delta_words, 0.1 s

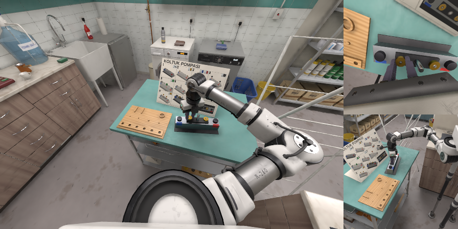R 102 495 416, 0 100 0, 95 0 30, 24. Camera 1461, 0 75 66, 100 0 0

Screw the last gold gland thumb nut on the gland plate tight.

R down 1 cw 30 close 24
